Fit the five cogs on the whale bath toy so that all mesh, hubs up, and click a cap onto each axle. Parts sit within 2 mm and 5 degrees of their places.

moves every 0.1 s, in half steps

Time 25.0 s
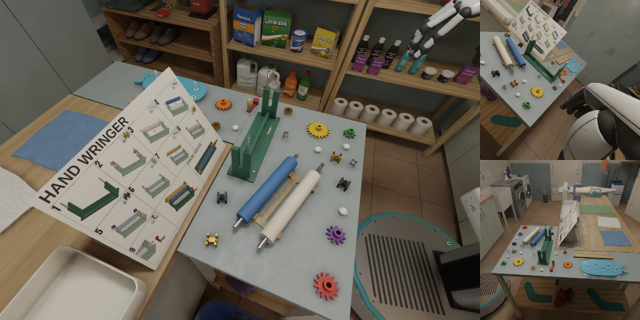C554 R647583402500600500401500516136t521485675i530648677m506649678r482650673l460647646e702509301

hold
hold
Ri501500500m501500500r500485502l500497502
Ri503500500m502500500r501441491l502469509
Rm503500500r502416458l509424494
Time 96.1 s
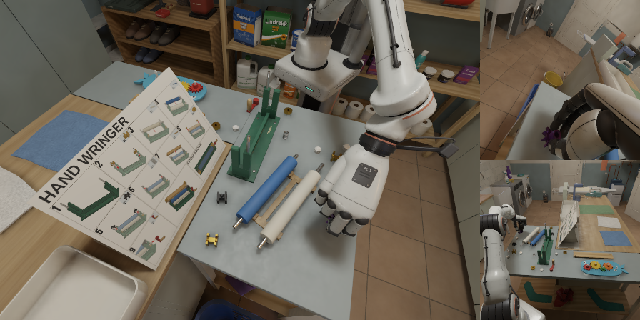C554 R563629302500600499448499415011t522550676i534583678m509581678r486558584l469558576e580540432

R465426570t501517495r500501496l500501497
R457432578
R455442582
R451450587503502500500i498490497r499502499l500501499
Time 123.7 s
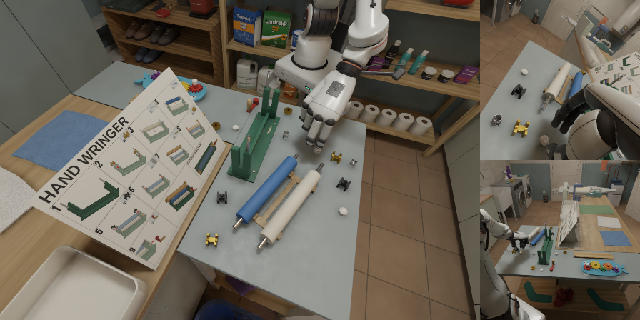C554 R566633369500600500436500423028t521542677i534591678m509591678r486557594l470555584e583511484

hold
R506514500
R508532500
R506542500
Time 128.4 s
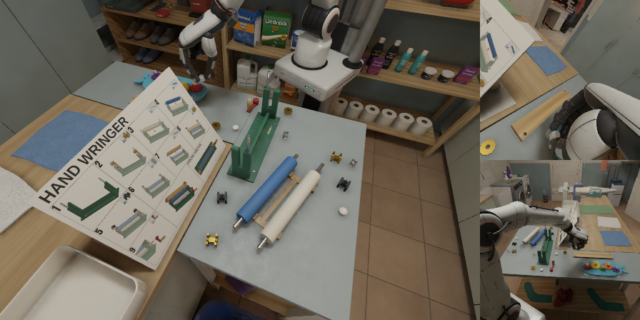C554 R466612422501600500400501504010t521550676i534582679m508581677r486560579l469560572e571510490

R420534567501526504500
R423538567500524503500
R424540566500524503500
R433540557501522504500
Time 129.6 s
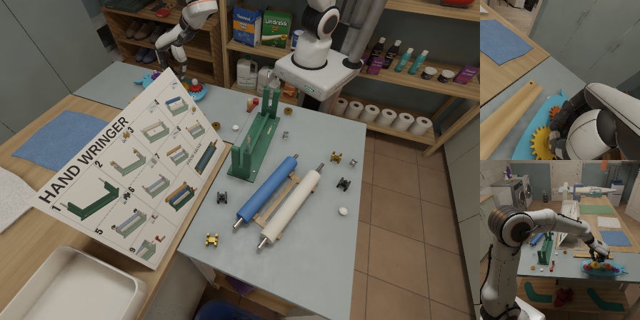C554 R439627444500600500406500533010t521550676i534582679m508581677r486560579l469560572e553516483

hold
R504500501
Rt503520493i497485494m500494497r499501500
hold
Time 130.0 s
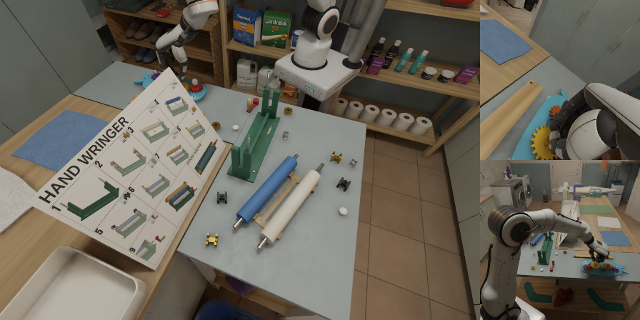C554 R440628444500600500406500533010t521550676i535582679m508581677r486560580l469560572e553516483

hold
hold
R504500504
R504504504
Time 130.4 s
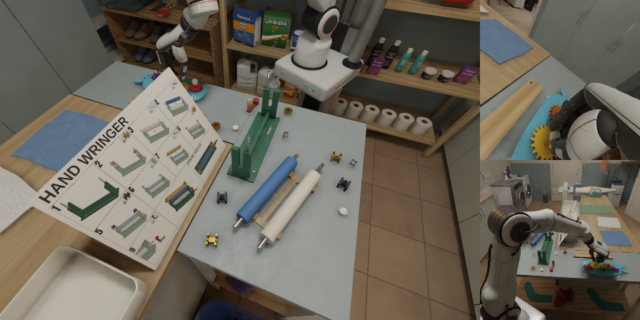C554 R440628444500600500406500533010t520550676i535582678m508581677r485561580l469560572e553516484

R503506503
R501508501
R501508501
R501508501
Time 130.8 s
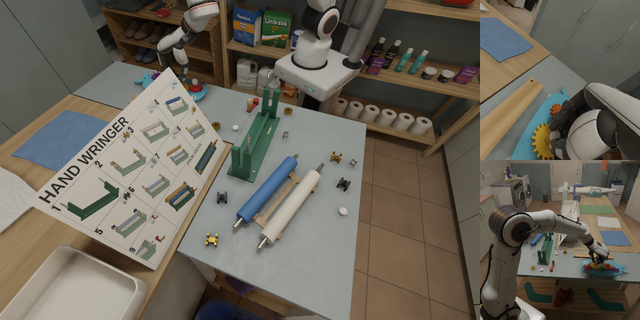C554 R440630444500600500405500533010t520550676i535582678m508581677r485561580l469560572e553516483

R501508501
R501510501
R501510501
R501508501
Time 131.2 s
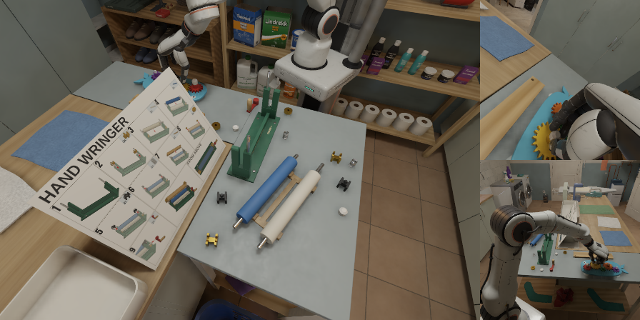C554 R440632444499600500406500533010t520550676i535581678m508581677r485561580l469560572e552516483

R503512500500500497500
hold
R501504501
R504498501500500500500
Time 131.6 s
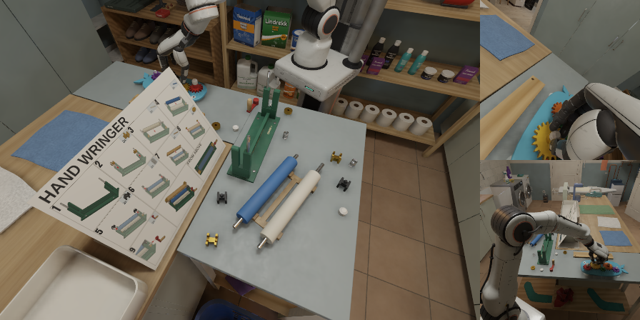C554 R440632445500600500406500533010t520550676i535581678m508581677r485561580l469560572e551517483

R503494500
R503492500
R503492500
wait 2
R503494500t503514496i497489496m500495498
R503496500t501504499i499497499m500499499
Rt500499500i500501500m500501500
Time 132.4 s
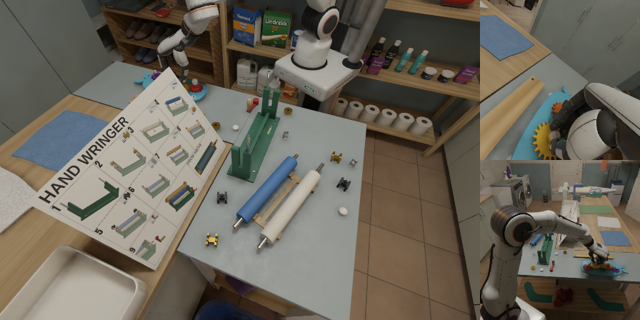C554 R440632445500600500406500533012t520549676i535583678m508582677r485561580l469560572e552516483

Rt500499500i500501500m500501500
Rt500498500i500501500m500502500
Rt500497500i500502500m500502500
Rt500494500i500508500m500506500r500499502l500499502
R503492500t501495500i499508499m500507500l501498505
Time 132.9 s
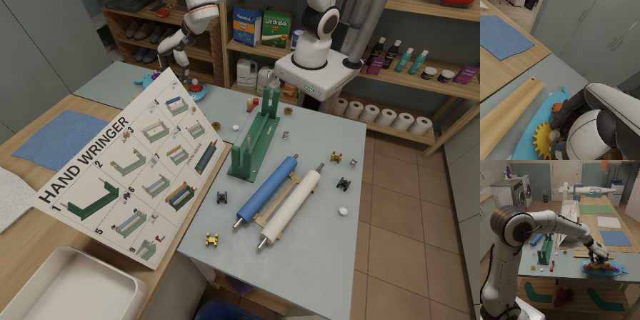C554 R440631444500600500406500533019t520546676i535587679m508586678r485560580l469559572e552516483

R508478500i498505499m501507500r500497509l502496506
R520462500i499500499m501503500r500498506l501499506
R540452497i499499500m501500500l500499503
R562452494m500499500r500500503l500500502
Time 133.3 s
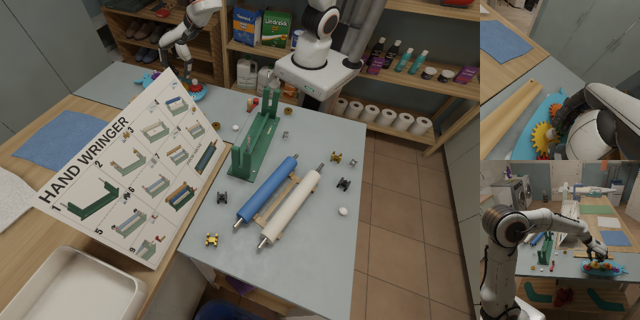C554 R445625444500600500406500533028t521542676i534591678m509592678r486558588l469557579e558514485

R585458488l500500502
R599466485r500500503l501500502
R606478484r500500503l501500502
R609490484500502497500r500500503l501500502
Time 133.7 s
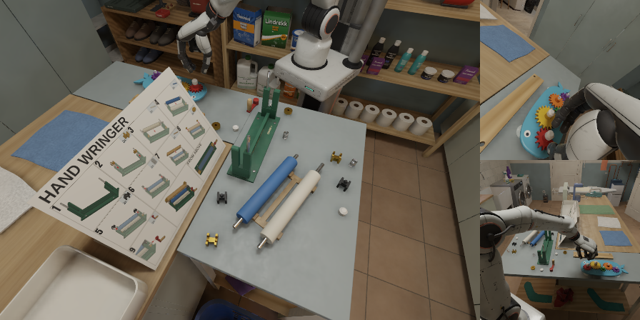C554 R464617441499600500406499533027t521542676i533591678m509591678r486558591l469556582e573510492

R609498484r500500503l500500502
R609500484
R607500482l501499501
R609500481l501499501
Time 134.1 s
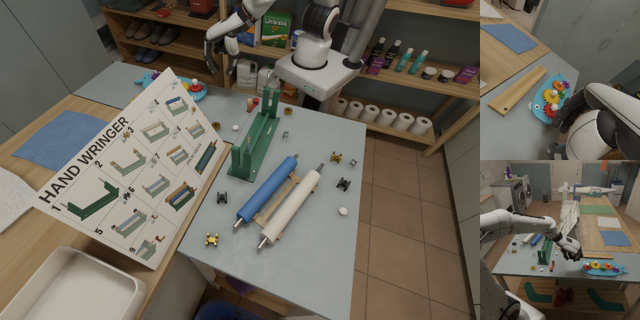C554 R488617437498600500406498534027t521542676i533591678m509591678r486558594l469556584e584509501

R607502479
R607506479
R606510478
R604520474
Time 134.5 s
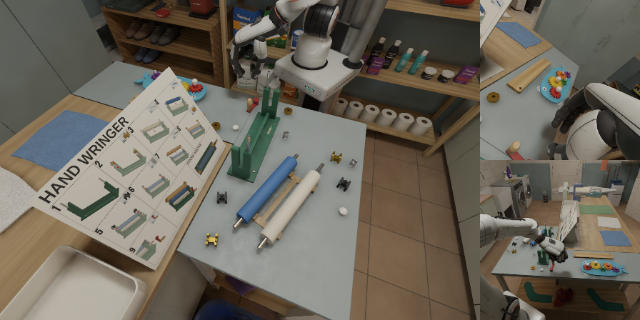C554 R511617432498600500406498534027t521542676i533591678m509591678r486558594l470555585e587510510

R602532471500500494500
R589542473
R573550477
R552548481500500494500
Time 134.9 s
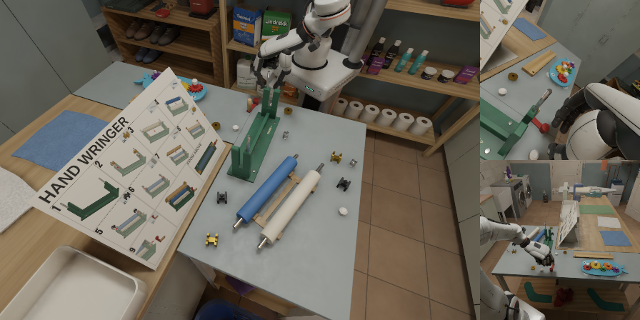C554 R530626426498600500406498534027t521542676i533591678m509591678r486558594l470555585e584509507

R531542488
R516532496
R506516500499500496500
hold
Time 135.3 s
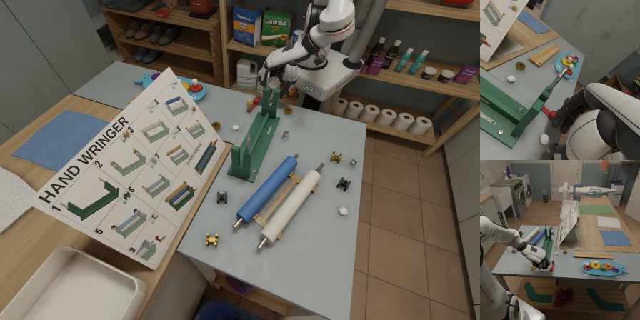C554 R535632425499600500406499535027t521542676i533591678m509591678r486558594l470555585e583509502

hold
hold
hold
R499500501
R497500500
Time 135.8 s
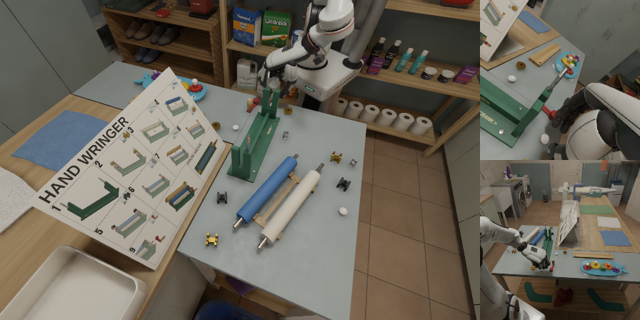C554 R535632425500600500406500534027t521542676i533591678m509591678r486558594l470555585e583509502

hold
hold
hold
R497514497
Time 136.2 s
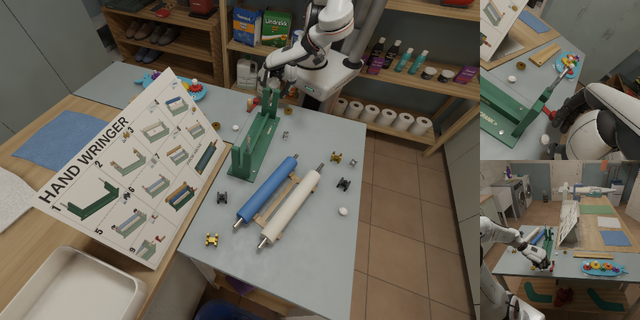C554 R535633424500600500406500534027t521542676i533591678m509591678r486558594l470555585e583509502

R496532496
R496540496
R497540497
R499532499
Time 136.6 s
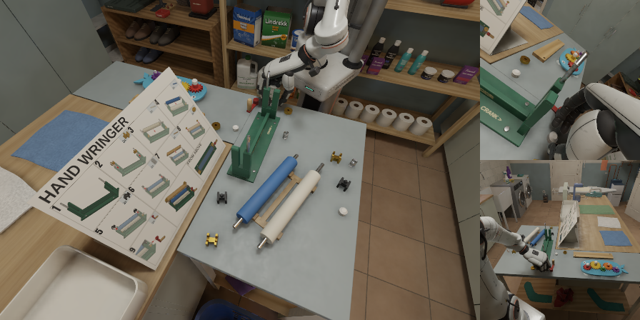C554 R534641423500600500406500534027t521542676i533591678m509591678r486558594l470555585e582509494

R500520500
R500508503
R500502503
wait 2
Rt500504500i500496500m500496500
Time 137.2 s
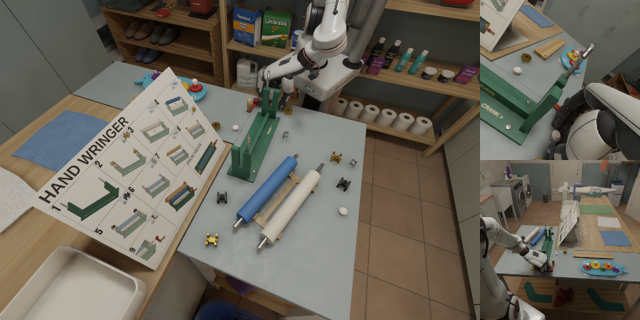C554 R534643423500600500406500534027t521542676i533591678m509591678r486558594l470555585e581509492

hold
Ri500496500m500495500
Rt500504500i500496500m500495500
Ri500496500m500495500
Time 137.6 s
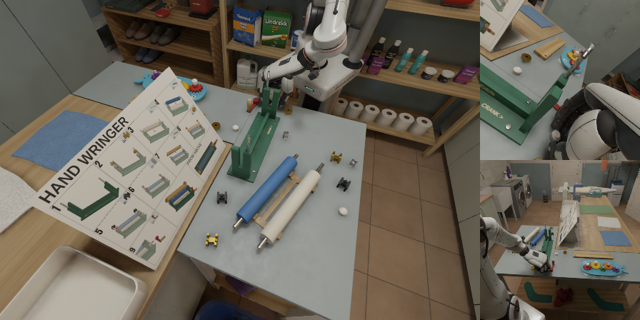C554 R534643423500600500406500534018t521547676i533586678m509585678r486558594l470555585e581509492

Rt500503500i500495500m500495500
Rt500499500i500499500m500499500
Rt501508498i499497499m500497499r500500498l500500499
Rt502516495i499494498m499494497r500500496l501500496
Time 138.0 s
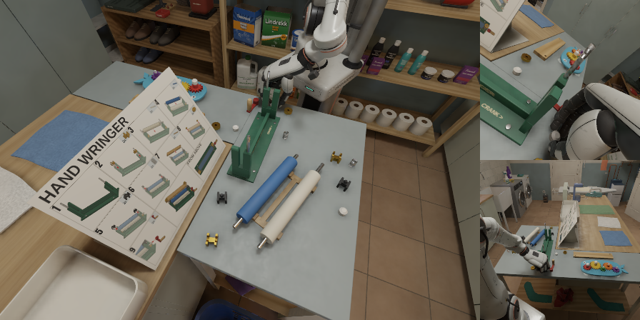C554 R534643423500600500406500534015t521547677i534584678m509583678r486558594l470555584e581509492

Rt502522493i498491497m499491496r500500496
R499490501r500500496l501501496
R496476504i498489496m500491496r500500496l501501496
R487458507r500501496
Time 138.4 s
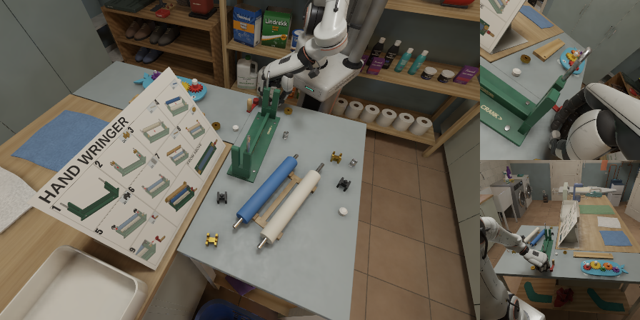C554 R534641424500600500406500534011t521550676i533584678m509582677r486557588l470556579e582509494

R479444513r500501496l501501497
R463436520r500501496l500501497
R446432529501498501500
R431434533r500501496l500501497
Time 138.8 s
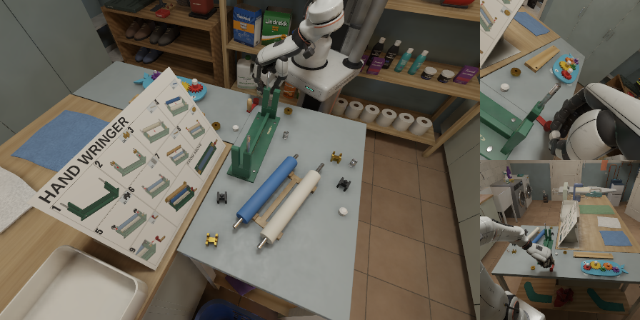C554 R526628427501600500406501534011t521550676i534584678m509582677r486558584l470557575e584509506

R422444536501498501500
R415458535
R408470533r499502498l500501499
R403480533
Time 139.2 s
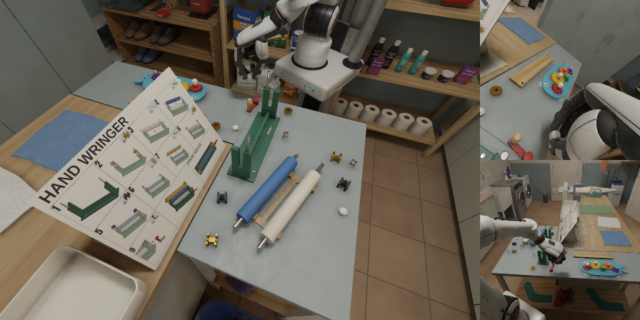C554 R508618435502600500405502532011t521550676i534584678m509582677r486559581l470558573e588510510

R403488533501500504500
R401492532
R401494532
R401494532
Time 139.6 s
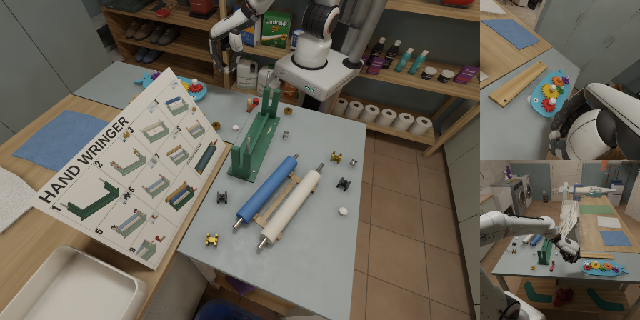C554 R487616441502600500405502532011t521550676i534584678m509582677r486560580l469559573e585509503

R401492532501498504500
R403492530
R403492530
R401498529
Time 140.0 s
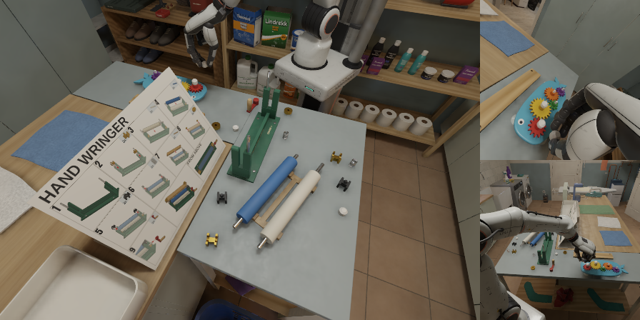C554 R465614448502600500405502531011t521550676i534584678m509582677r486560580l469559573e577509496

R401506529
R403516528500498506500
R405526528
R417536525
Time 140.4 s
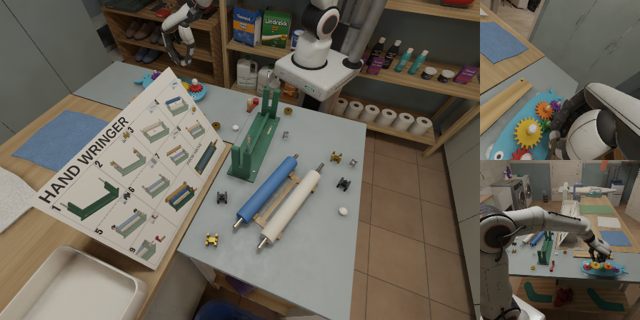C554 R444617454501600500405501530011t521550676i534584678m509582677r486560580l469559573e562512490

R431542519500500503500
R453542513
R473538507
R489526503
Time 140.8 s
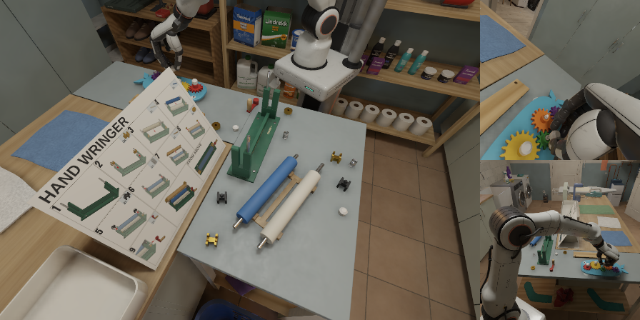C554 R433626457501600500405501530011t521550676i534584678m509582677r486560580l469559573e552516487

R497512500
hold
R501500501500500503500
R501500501
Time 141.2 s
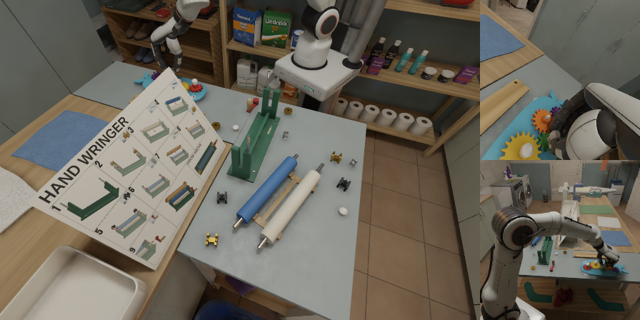C554 R432628457500600500405500530011t521550676i534584678m509582677r486560580l469559573e551516487

hold
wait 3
R503498500
hold
R504498501
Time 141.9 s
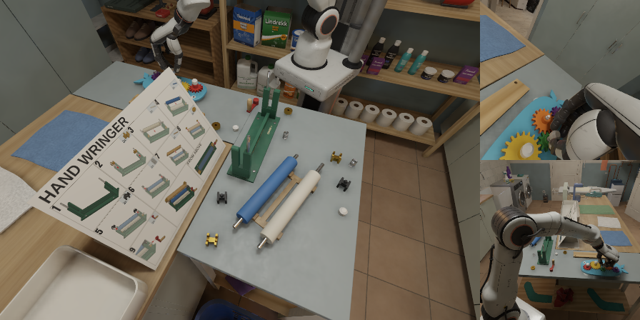C554 R432628457500600500405499530011t521550676i534584678m509582677r486560580l469559573e551516487

hold
hold
hold
R500500500
R500502500499500499500
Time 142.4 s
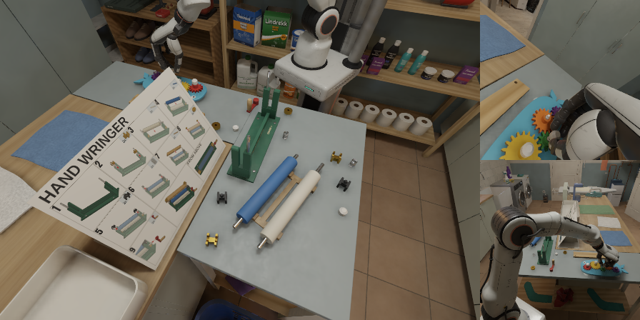C554 R433628457500600500405500530011t521550676i534584678m509582677r486560580l469559573e551516487

R500506500
R501508501
R503508500
R503508500
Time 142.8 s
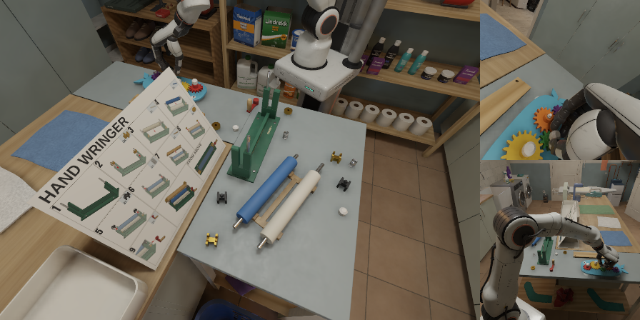C554 R433630457500600500405500530011t521550676i534584678m509582677r486560580l469559573e550516487

R501510501
R501510501
R501510501
R501510501
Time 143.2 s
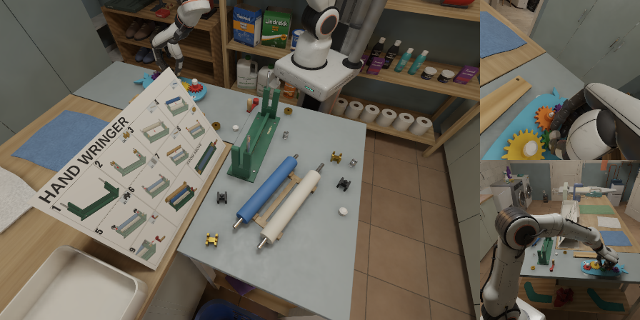C554 R432632457500600500405500530011t521550676i534583678m509581677r486560580l469559573e549517486

R503510500
R503512500
R503508500
R504502501
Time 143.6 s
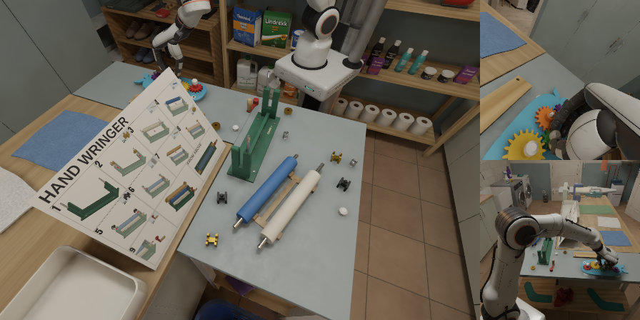C554 R432632457500600500405500530011t521550676i534583678m509581677r486560580l469559573e549517486

R504498501
R501494501
R501492501
hold
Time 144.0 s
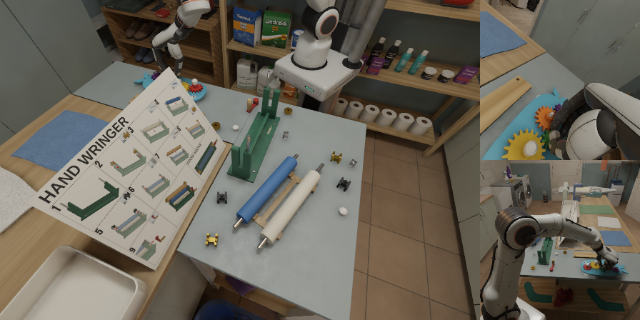C554 R432632457500600500405500530011t521550676i534584678m509582677r486560580l469559573e549517486

hold
R503494500t501513496i498492497m500494497
R503496500t500504499i500498499m500498499
Rt500499500i500501500m500501500
Rt500499500i500501500m500501500
Rt500498500i500502500m500502500
R501498501t500498500i500502500m500502500
Rt500495500i500505500m500507500r500499502l500499502
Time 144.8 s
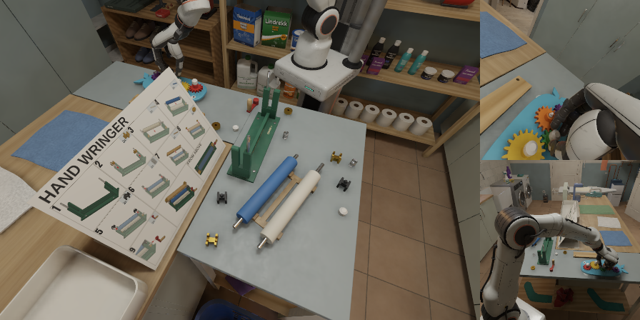C554 R432632457500600500405500530018t521547676i534587678m509585678r486560580l469559573e549517486

R504492499m500507500
R508478494500498500500i500502500m500505500r500498509l501497507
R518464487500494500500m500501500r500499506l501498505
R532456473500490500500t500499500
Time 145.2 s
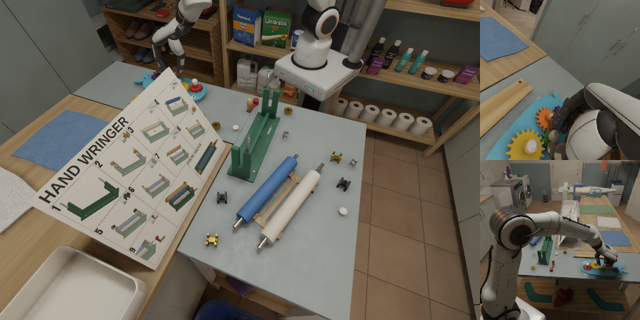C554 R435626454500600500404500527026t521543676i534590678m509591678r486558588l469556579e552515487

R548454454500486500500r500500503l501498504
R562458440500482500500
R572464433499480499500r500500503l501499503
R573470429499478499500r500500503l500500502
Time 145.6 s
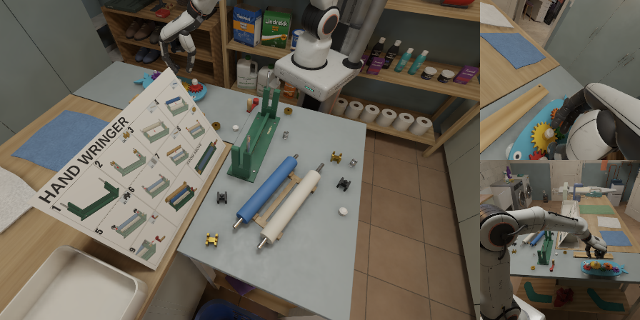C554 R448618441499600500401499514026t521543676i534590678m509591678r486558591l470554583e563512489

R576476426500476497500r500500503l500501502
R577482425500476497500
R576484426499478499500r500499502
R577490427499478496500r500499501
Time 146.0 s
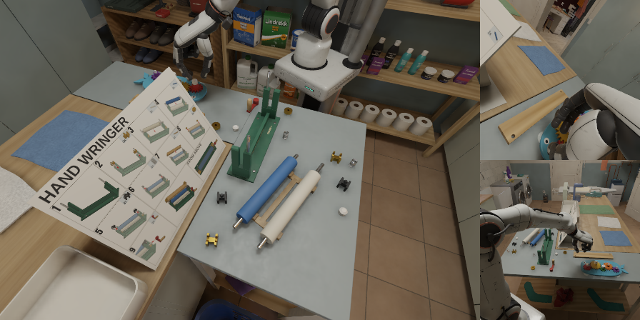C554 R465614425499600500400499496026t521543676i534590678m509591678r486557594l469555584e572510491

R577494427499478496500
R579498426499478499500
R577498424499478499500
R577502424499478496500
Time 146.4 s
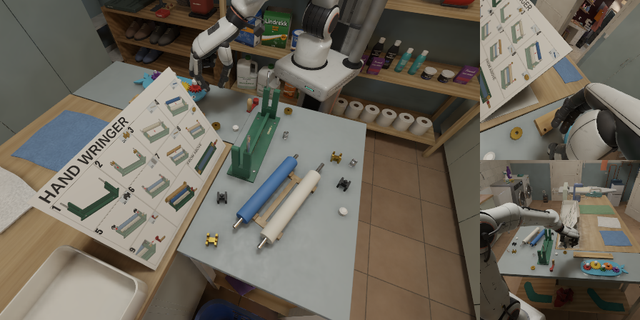C554 R482613408499600501402499480026t521543676i534590678m509591678r486557594l469555584e576510492

R579504426499478496500
R577504427497478497500
R577504427497478497500
R577504424499478499500
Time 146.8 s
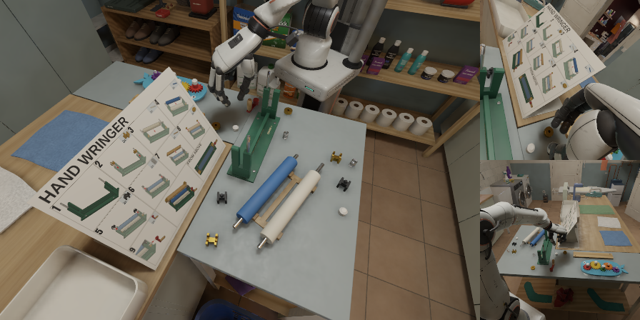C554 R498614392499600500406500465026t521543676i534590678m509591678r486557594l469555584e577510491

R577500424499478499500
R577498424497478497500
R576494426497480497500
R576492426499480499500
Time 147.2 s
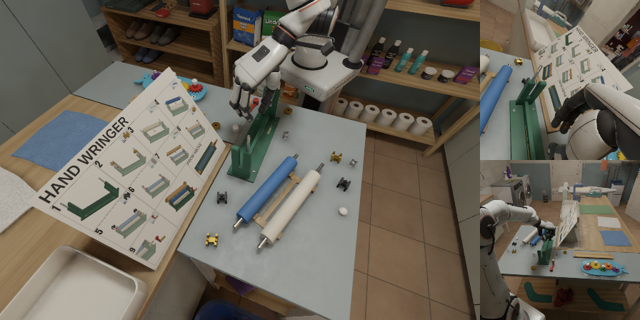C554 R515613375499600500413499451026t521543676i534590678m509591678r486557594l469555584e577510486

R576492426499478499500
R574492425499478496500
R574494425499478496500
R576498423499478499500
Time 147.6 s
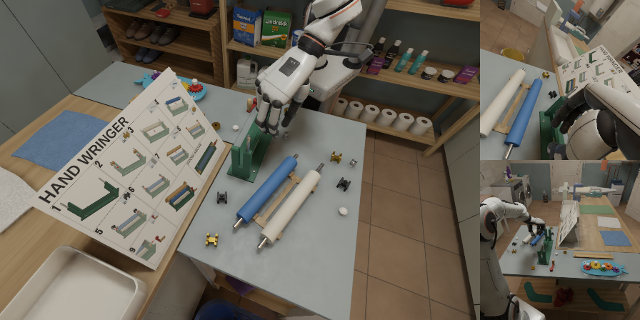C554 R532612359500600501422500437026t521543676i534590678m509591678r486557594l469555584e577512479

R574502425497478500500
R572504425497478497500
R572508425497478497500
R573514423497476497500
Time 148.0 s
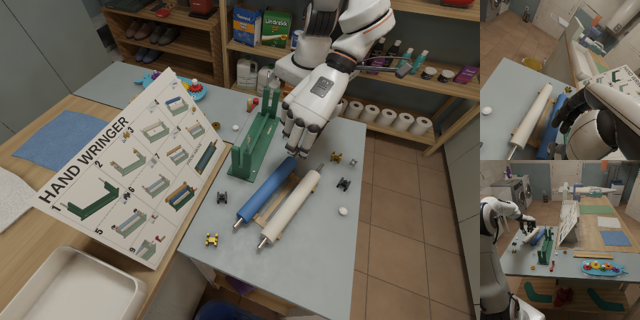C554 R548614342500600501434500425026t521543676i534590678m509591678r486557594l469555584e578515468

R572520425499476499500
R569526425497478500500
R567532426496480499500
R566538427497478497500
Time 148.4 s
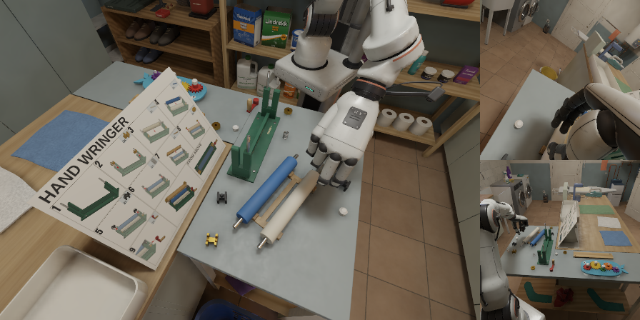C554 R563620325499600501447501415026t521543676i534590678m509591678r486557594l469555584e580521455

R559540435497480497500
R548544446496484499500
R536542460496488499500
R521538479496492499500
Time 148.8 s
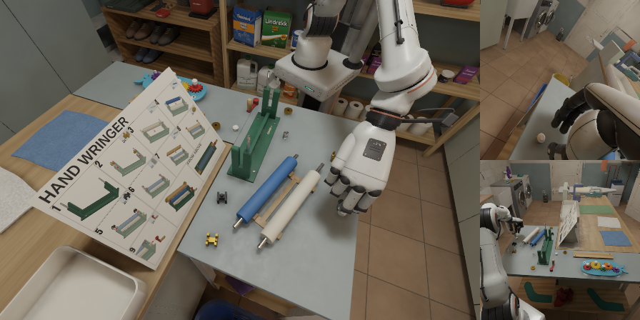C554 R573630314500600501457501410026t521543676i534590678m509591678r486557594l470555584e582529444

R510526490
R503512497
hold
hold
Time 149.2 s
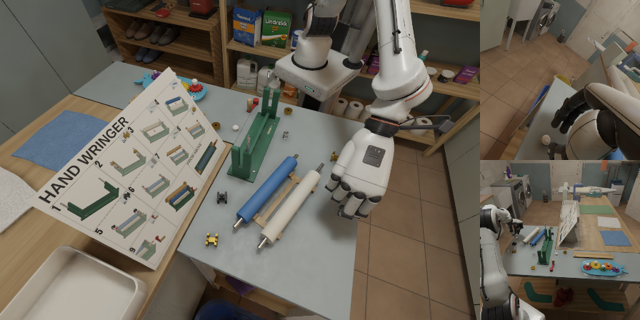C554 R574632313500600500458500409026t521543676i534590678m509591678r486557594l470555584e582530442

R499498504500500500500
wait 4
R499496504
hold
hold
hold
